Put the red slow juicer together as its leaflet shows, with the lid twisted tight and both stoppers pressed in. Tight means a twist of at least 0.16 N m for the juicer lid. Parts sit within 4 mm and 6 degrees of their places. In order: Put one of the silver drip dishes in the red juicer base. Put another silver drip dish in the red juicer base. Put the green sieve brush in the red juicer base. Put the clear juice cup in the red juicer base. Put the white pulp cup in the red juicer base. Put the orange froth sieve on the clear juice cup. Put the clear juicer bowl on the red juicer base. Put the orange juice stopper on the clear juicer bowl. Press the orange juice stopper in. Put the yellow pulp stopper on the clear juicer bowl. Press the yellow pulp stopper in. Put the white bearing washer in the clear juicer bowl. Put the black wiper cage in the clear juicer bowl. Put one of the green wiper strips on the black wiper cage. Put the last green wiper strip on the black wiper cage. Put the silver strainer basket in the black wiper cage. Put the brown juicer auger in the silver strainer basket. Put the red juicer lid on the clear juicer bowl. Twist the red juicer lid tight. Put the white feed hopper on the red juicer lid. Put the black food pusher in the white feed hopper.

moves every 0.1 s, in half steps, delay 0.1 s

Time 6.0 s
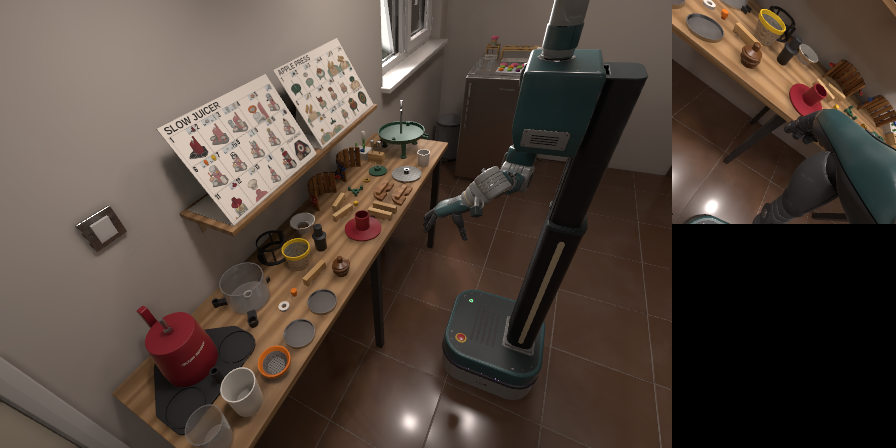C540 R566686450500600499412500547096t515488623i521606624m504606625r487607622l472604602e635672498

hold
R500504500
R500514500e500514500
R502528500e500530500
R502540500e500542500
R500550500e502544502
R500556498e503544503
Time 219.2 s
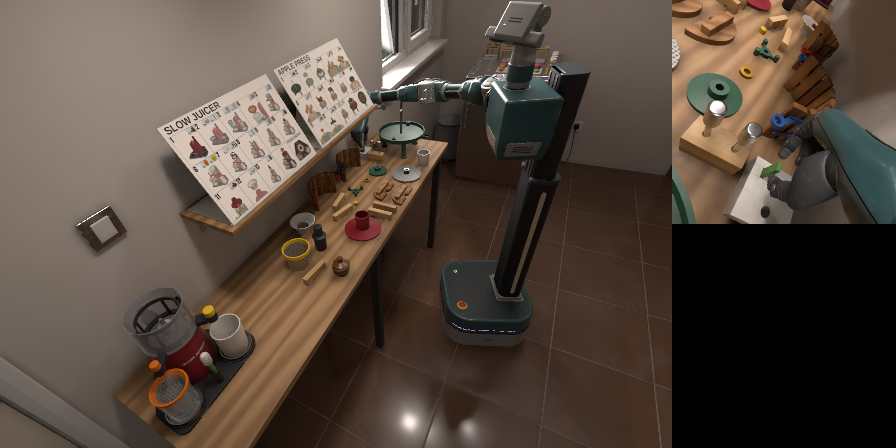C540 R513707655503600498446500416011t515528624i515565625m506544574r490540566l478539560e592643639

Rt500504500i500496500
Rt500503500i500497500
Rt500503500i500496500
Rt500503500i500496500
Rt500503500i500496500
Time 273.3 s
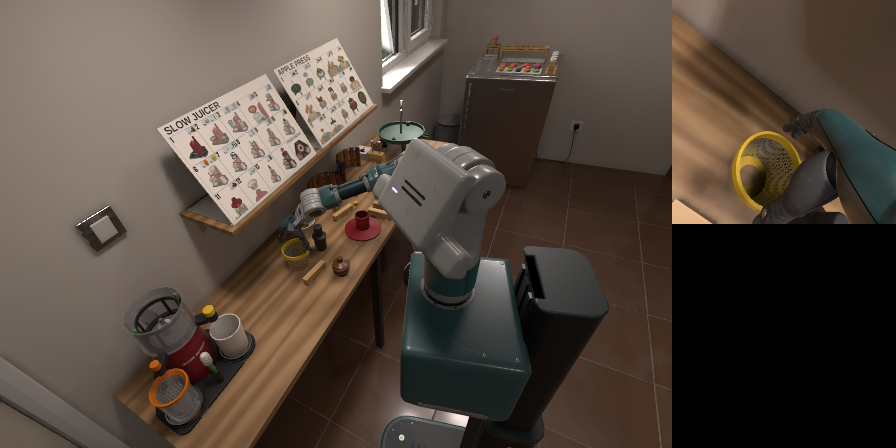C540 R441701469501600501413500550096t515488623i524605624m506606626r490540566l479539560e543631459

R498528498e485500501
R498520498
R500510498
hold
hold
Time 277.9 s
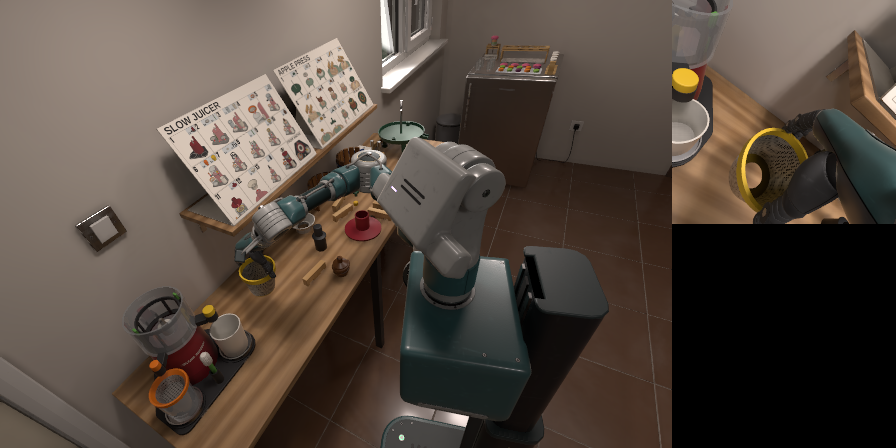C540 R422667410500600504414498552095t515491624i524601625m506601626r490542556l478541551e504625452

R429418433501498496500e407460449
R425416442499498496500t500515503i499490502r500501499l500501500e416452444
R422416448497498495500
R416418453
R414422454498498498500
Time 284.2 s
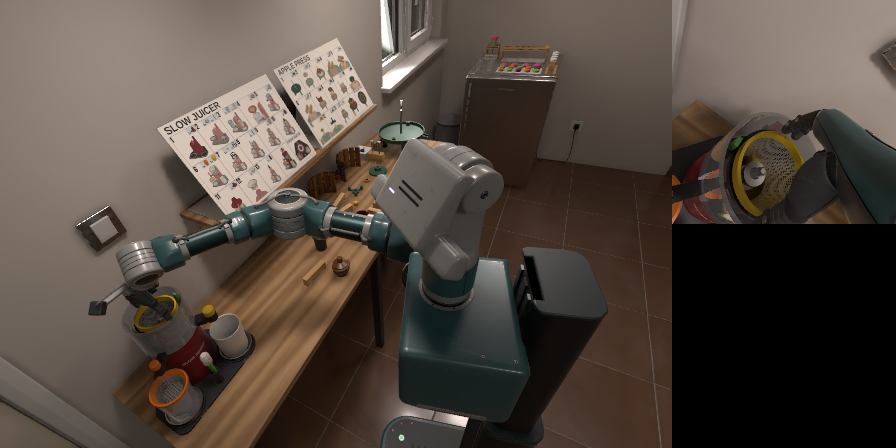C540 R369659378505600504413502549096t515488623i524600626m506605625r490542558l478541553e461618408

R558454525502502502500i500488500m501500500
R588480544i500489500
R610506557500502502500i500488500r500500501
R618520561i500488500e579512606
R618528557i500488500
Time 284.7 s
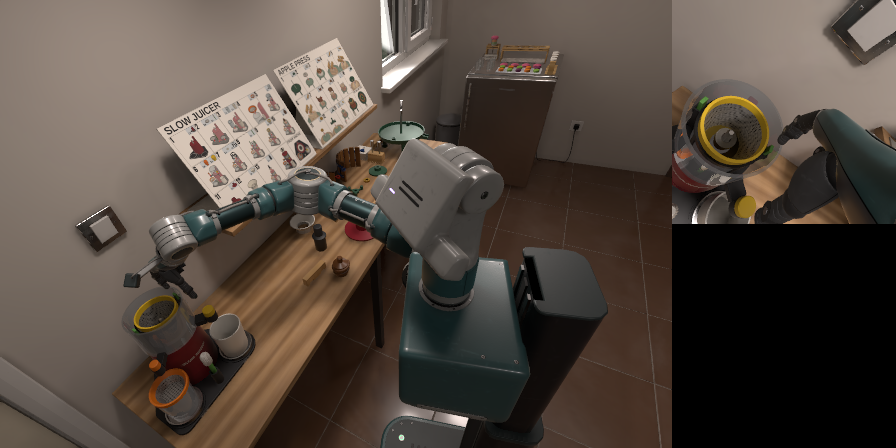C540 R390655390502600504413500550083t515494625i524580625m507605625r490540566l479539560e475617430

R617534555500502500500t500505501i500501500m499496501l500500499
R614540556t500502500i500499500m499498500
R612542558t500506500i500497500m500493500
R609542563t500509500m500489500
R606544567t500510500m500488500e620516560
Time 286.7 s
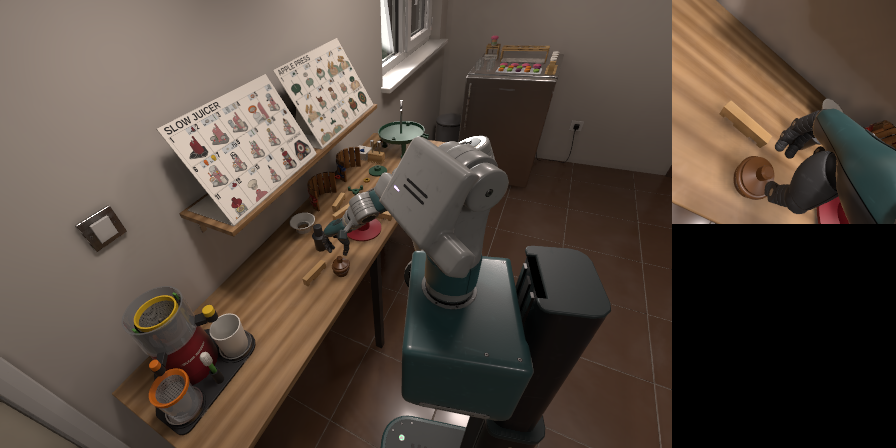C540 R480701455501600500413501550036t515521625i524573625m506573626r490540566l479539559e578622450

R500512498
hold
hold
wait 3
R498498500
hold
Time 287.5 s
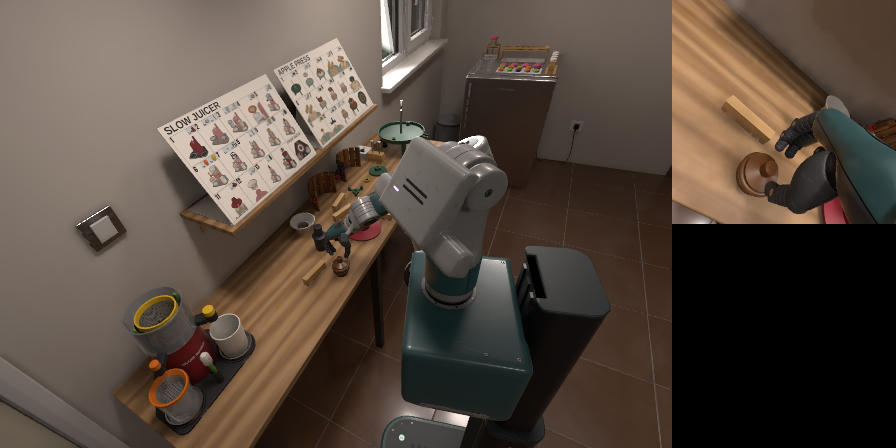C540 R480703455501600500413501550036t515521625i524573625m506573626r490540566l479539559e578622450

hold
hold
R499512496
R499524496
R498530498
R500526498
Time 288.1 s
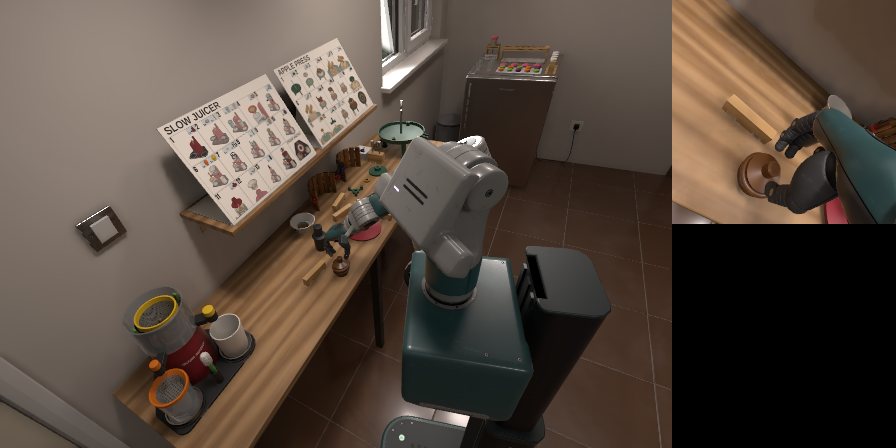C540 R480706455501600500413501550036t515521625i524573625m506573626r490540566l479539559e576623451

R500518498
R503514497
R500508498
R500502498
hold
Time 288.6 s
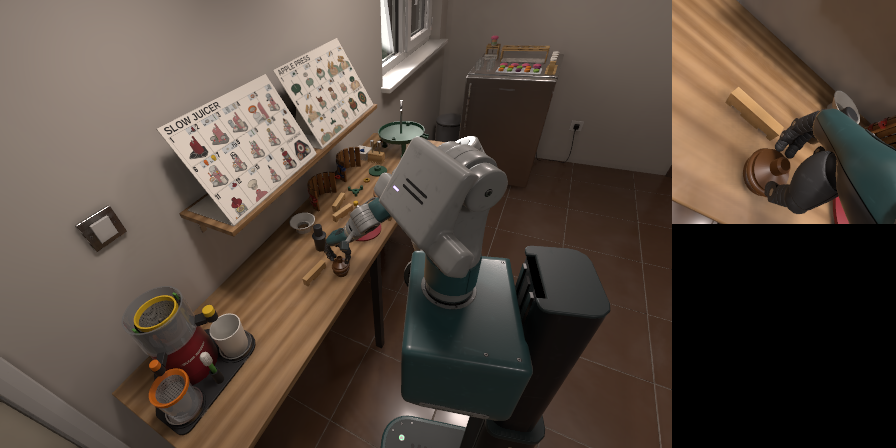C540 R480710455501600500413501550036t515521625i524573625m506573626r490540566l479539559e574623452

hold
R500498500
R500500502t500504500i500498500m500497500
Rt500506500i500495500m500494500
Rt500506500
R500498498t500506500i500495500m500494500
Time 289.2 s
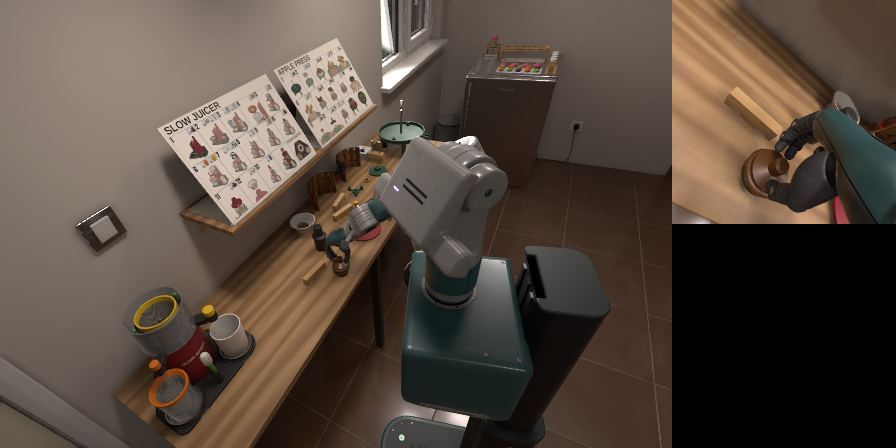C540 R480710455501600500413501550028t515526625i524569625m506568626r490540566l479539559e574623452

Rt500506500i500495500m500494500
Rt500505500i500495500m500494500
Rt500506499i500495500m500494499
Rt500500499i500495500m500494499
Ri500495500m500499499
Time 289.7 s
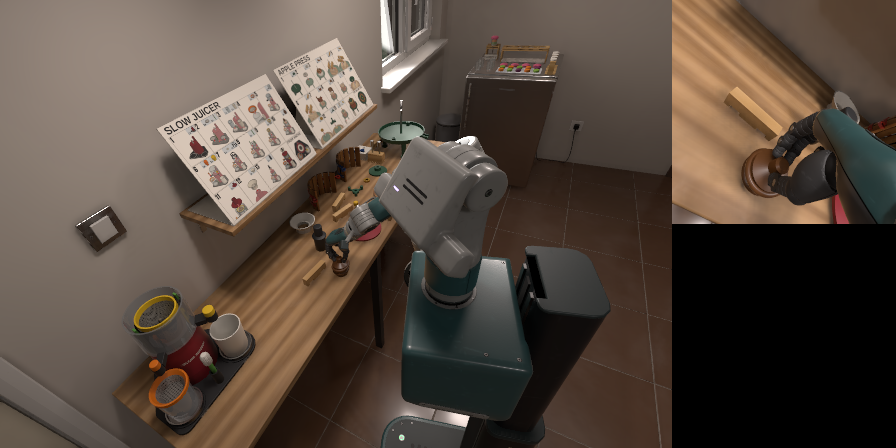C540 R480710455501600500413501550014t515532625i524562625m506561626r490540566l479539559e574623452

Rt500503499i500500499
Rt500510498i499499499m500498499r500500499
Rt501514497i499498499m500496499r500500497l500500497
Rt501511497i499496499m500495498l501500497
Ri499495499m500494498r500500497
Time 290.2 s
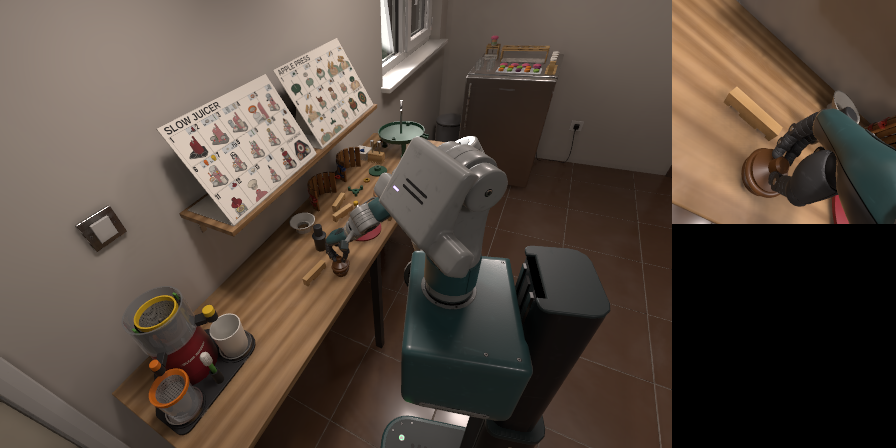C540 R480710455501600500413501550012t516534624i524562625m506561625r490540564l479539557e574623452

Rt500509497r500500497l501501498
Rr500500497l500500498
Rr500500497l500500498
R500496498r500500497l500500498
R500488498
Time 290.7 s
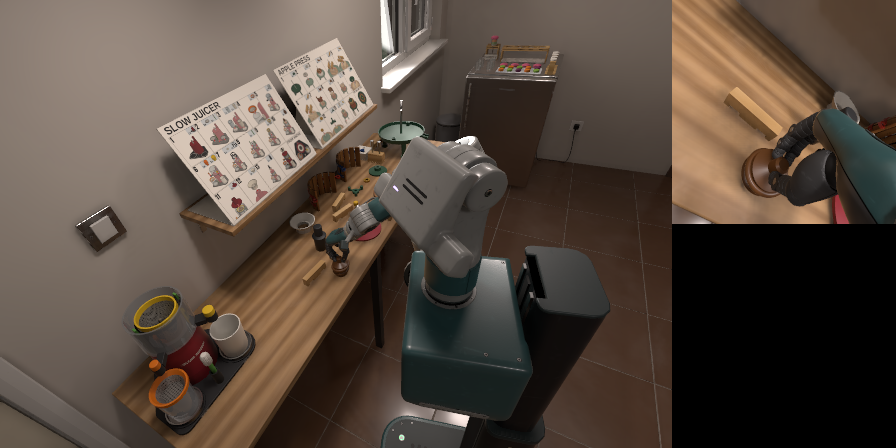C540 R479710455501600500413501550012t516533624i523561625m506560625r491540560l479540554e574623452

R501474496r500501498l500501498
R497460493
R492446490
R473432475t500511497i499495498r499501499l500501499
R454422459t500513496i499494498m499493497
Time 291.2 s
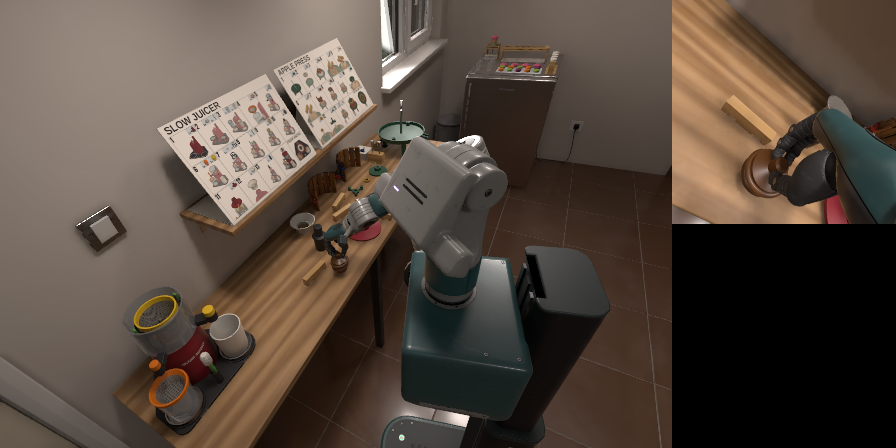C540 R478701454501600500413501550012t516533624i523561625m506560626r491541557l479541552e576622451

R433420442t500514496i499493498r499501499
R423422434500500500500r500502499
R418426428
R418428428
R418430426
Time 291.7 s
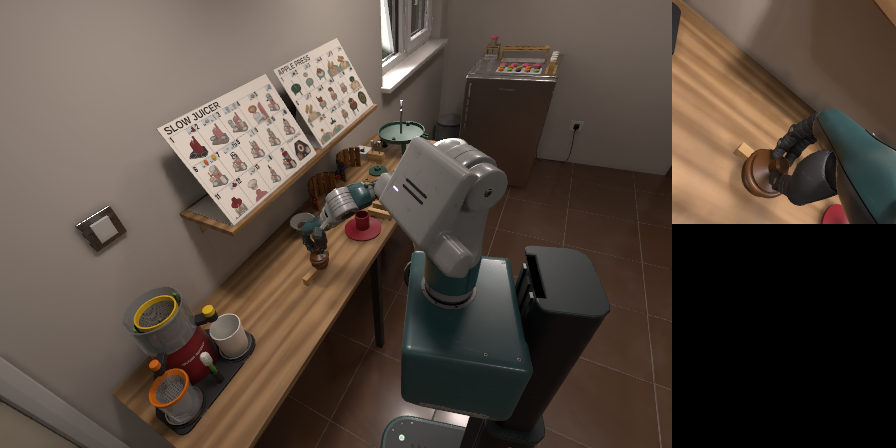C540 R460682439501600500413501550011t515534624i524561625m506560625r490543556l478541551e556626458

R416430426
R414434426500498502500
R412436427
R412438427
R410440425
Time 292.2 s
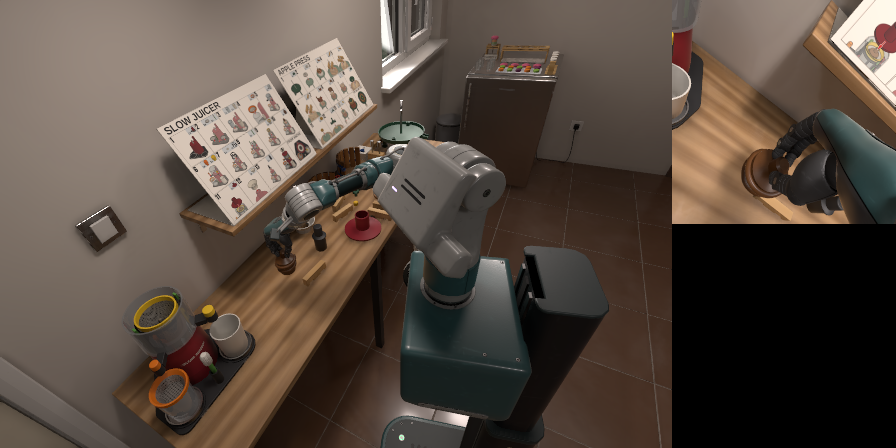C540 R438665421501600500413500549011t515534624i524561625m506560625r490543556l478541551e523626458

R410442427
R407444428e389444457
R404446434
R401444437
R399450437
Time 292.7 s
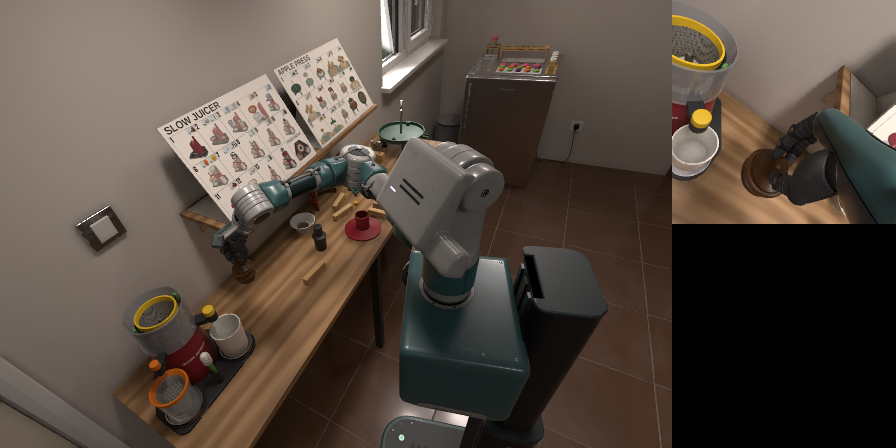C540 R414651404501600500413500549011t515534624i524561625m506560625r490543556l478541551e493617446

R399450439
R397452438
R397454440500498502500e421470413
R395460440e425472403
R394470442e433476397
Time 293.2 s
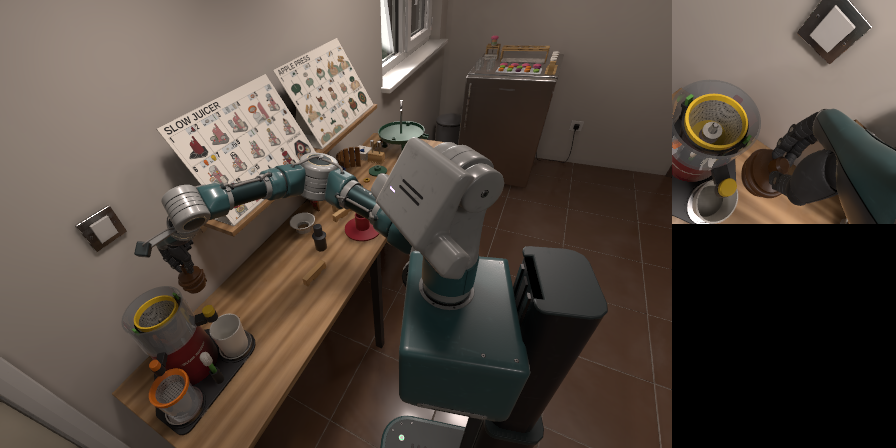C540 R387640388501600500413501549011t515534624i524561625m506560625r490543556l478541551e471609424

R405500446
R424528456
R456552476
R483560492
R500554502
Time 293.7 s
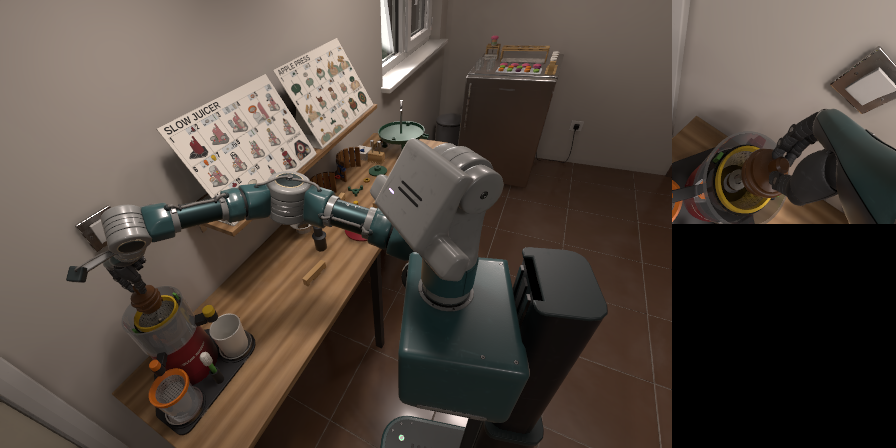C540 R368645378501600500412501548011t515534624i524561625m506560625r490543556l478541551e461612408

R504540501
R502520498
hold
hold
hold
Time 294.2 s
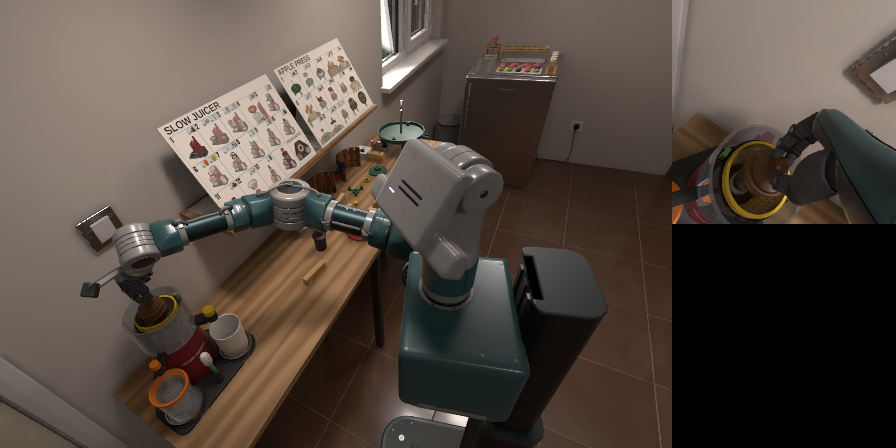C540 R368652378500600500413500548011t515534624i524561625m506560625r490543556l478541551e462615409

hold
hold
R505498497
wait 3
R503500497
R503504495
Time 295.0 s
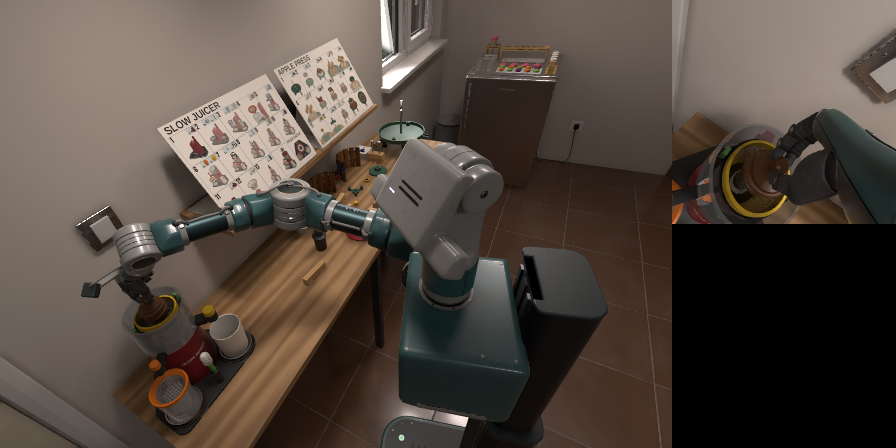C540 R369652378500600500413500548011t515534624i524561625m506560625r490543556l478541551e462615410

R503508495502500502500
R503510497
R503510497
R503510497
R501510496
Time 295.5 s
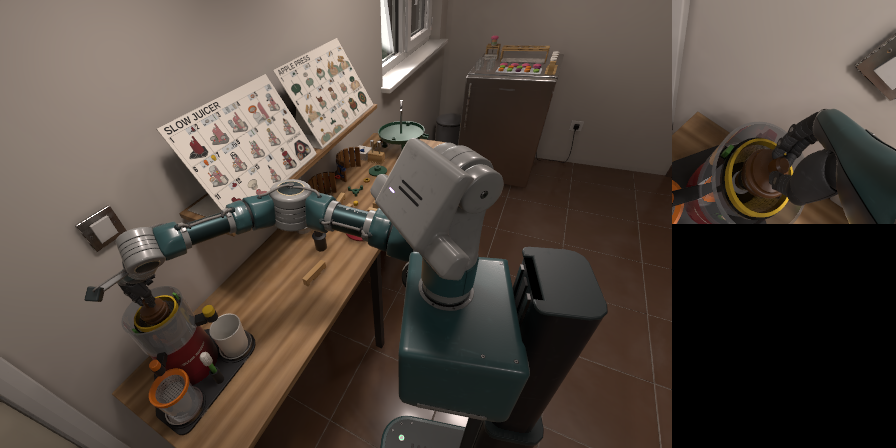C540 R369654378499600500413499548011t515534624i524561625m506560625r490543556l478541551e462617410

R502510498
R502510498
R503510497
R501510496
R501508496
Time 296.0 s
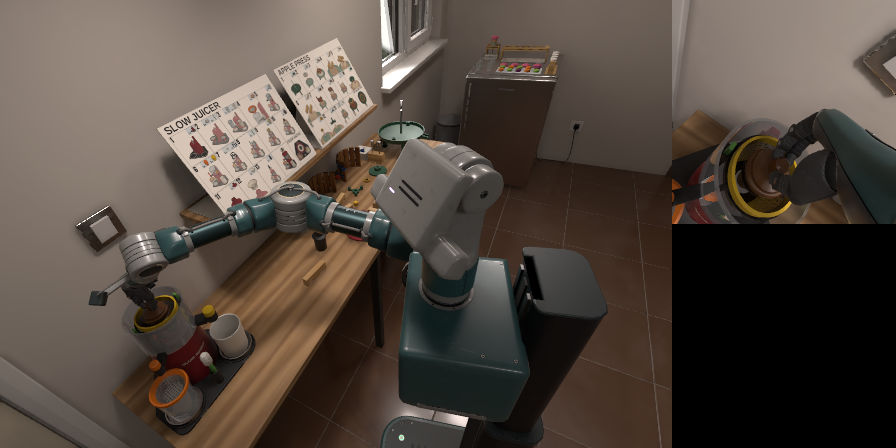C540 R369658378499600501413499548011t515534624i524561625m506560625r490543556l478541551e462618411

R503508497
R503508497
R502510498
R502510498
R502508498
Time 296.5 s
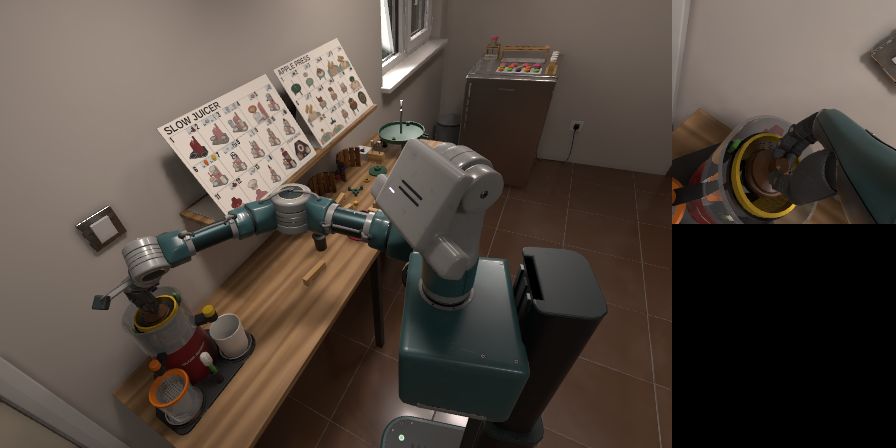C540 R369660378499600500412499548011t515534624i524561625m506560625r490543556l478541551e462620411

Rt499513496
R502498498
hold
hold
hold
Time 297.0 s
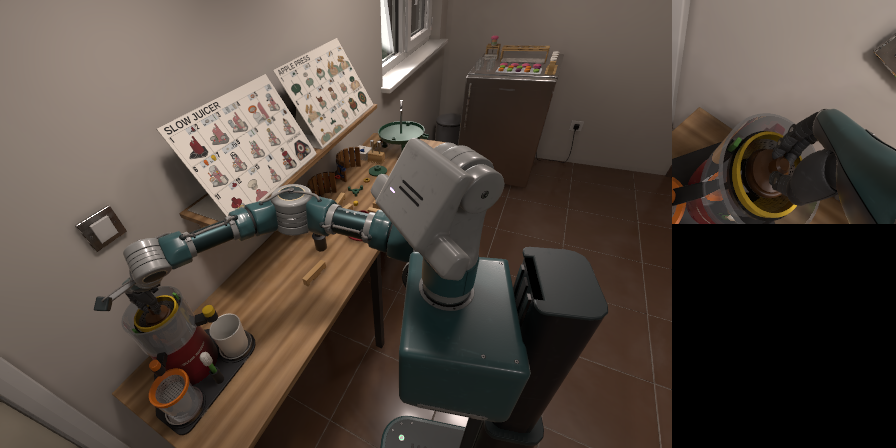C540 R369661378499600500412499548011t515534624i523560625m506560625r490543556l478541551e462620411

R503498497
hold
Rt500509497i499495498m500495497
Rt500503499i500499499m500498499
Rt500499500i500501500m500501500
R502496498t500499500i500502500m500502500
Rt500498500i500502500m500502500
Rt500498500i500502500m500502500
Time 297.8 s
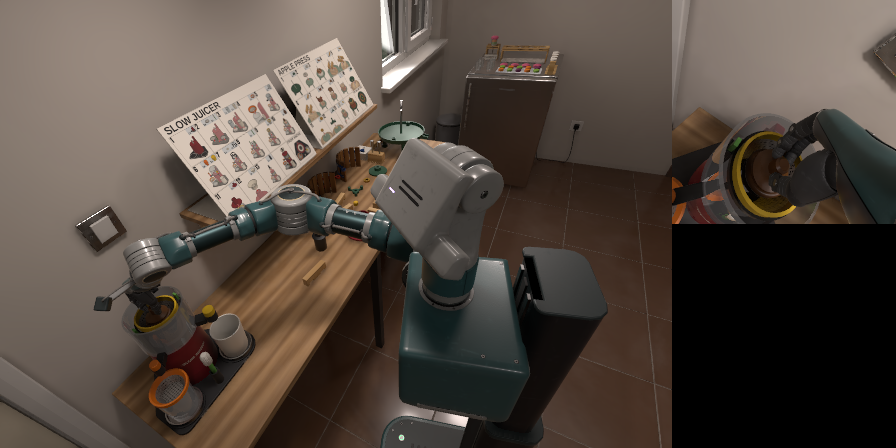C540 R369661378499600500412499548016t515532625i524562625m506562625r490543556l478541551e462620411

R501498496t500494500i500506500m500506500r500499502l500499501
Rt500492500i500507500m500508500r500500504l500499503
Rr500499503l500499503
Rr500498506l501499505
hold
